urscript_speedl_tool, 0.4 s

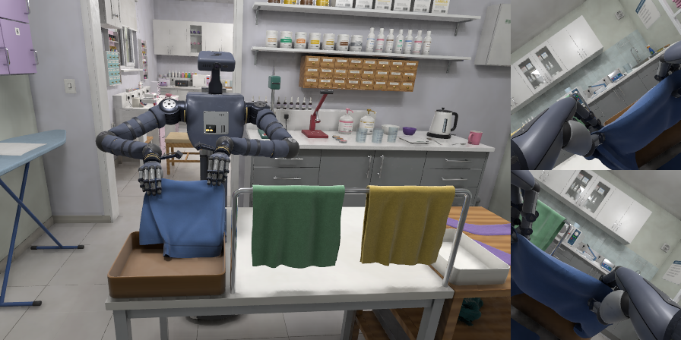R -322 430 1036, 21 78 -58, 16 -62 -77, 2, tips 19 43 121, 22 62 126, 4 58 126, -13 53 122, -27 55 109. L -140 399 1072, -8 78 -62, -2 62 79, 1, tips 17 -36 124, 22 -51 126, 4 -52 124, -12 -47 122, -28 -49 110. Base. Camera 614, 1 31 95, 100 -4 0

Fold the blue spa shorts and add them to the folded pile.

speedl(in_tool([0.003, 0.000, -0.001, 0.00, 0.00, 0.00]), a=5) # right
rq_move(255) # right
set_thumb([0.000, 0.000, 0.000]) # right
set_index([0.000, 0.000, 0.000]) # right
set_middle([0.000, 0.000, 0.000]) # right
set_ring([0.000, 0.000, 0.000]) # right
set_little([0.000, 0.000, 0.000]) # right
speedl(in_tool([-0.001, 0.000, -0.001, 0.00, 0.00, 0.00]), a=5) # left
rq_move(254) # left
set_thumb([0.000, 0.000, 0.000]) # left
set_index([0.000, 0.000, 0.000]) # left
set_middle([0.000, 0.000, 0.000]) # left
set_ring([0.000, 0.000, 0.000]) # left
set_little([0.000, 0.000, 0.000]) # left
set_base([0.000, 0.000, 0.000])
